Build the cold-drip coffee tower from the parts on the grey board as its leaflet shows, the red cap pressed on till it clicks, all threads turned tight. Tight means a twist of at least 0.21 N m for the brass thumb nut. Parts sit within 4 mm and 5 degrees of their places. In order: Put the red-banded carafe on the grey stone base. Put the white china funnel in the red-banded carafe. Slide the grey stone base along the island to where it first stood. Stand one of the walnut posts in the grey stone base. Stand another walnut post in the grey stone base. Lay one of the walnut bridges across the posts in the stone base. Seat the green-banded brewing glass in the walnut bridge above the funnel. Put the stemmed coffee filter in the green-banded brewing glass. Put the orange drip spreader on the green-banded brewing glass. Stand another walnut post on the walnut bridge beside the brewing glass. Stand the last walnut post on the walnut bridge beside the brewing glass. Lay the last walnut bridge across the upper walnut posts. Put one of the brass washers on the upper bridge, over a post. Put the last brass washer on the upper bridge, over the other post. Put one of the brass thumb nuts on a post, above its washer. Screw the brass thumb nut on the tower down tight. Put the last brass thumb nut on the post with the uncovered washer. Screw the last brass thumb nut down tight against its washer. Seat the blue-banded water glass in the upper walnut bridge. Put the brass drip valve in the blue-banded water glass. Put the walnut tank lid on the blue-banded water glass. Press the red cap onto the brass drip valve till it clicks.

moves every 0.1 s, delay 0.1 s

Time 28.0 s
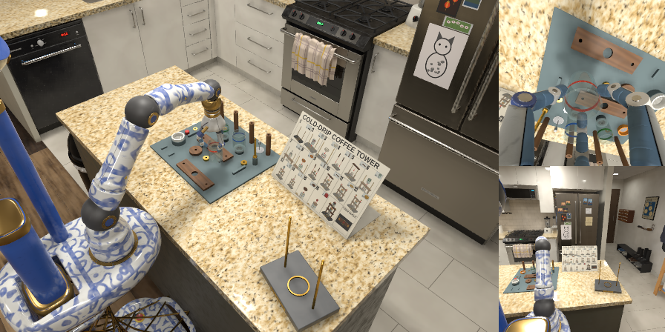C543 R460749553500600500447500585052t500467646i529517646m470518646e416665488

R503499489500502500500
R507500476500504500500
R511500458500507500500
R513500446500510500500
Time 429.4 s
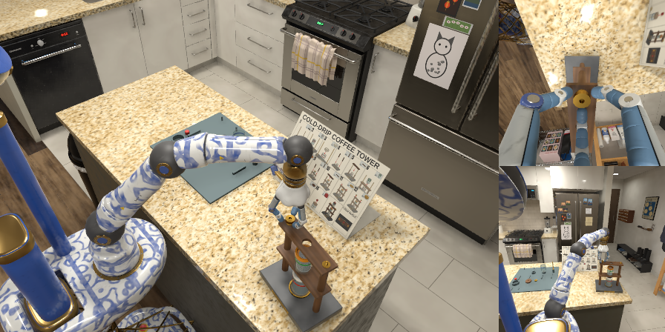C543 R521717433500600500600500500033t500475647i522512647m479513646e442668440

R500500500501442500500
R500500500500442500500
R500499500500442499500
R500500500500442499500
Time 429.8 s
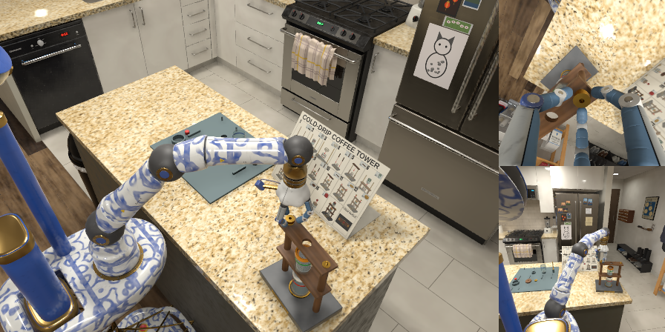C543 R521717432499600500567500574033t500475647i522512647m479513646e442668437

R500500500500442500500
R500500500500443500500
R500500501500442500500
R499500500500442499500
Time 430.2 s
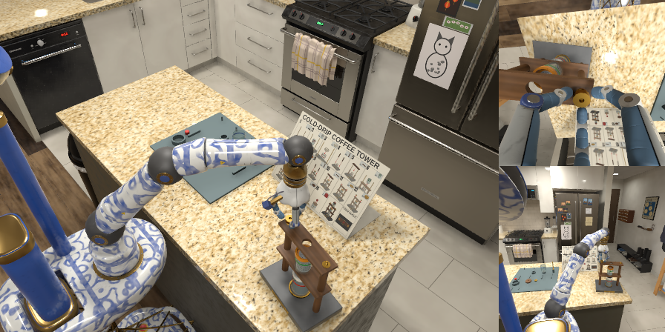C543 R521717432500600500479500598033t500475647i522512647m479513646e442668435

R500499500500442499500t500503500i497498500m502498500
R500499500500442500500t500505500i496498500m504498500
R500500500500448500500t500505500i496498500m504498500
R500500500500468500500t500505500i496498500m504498500
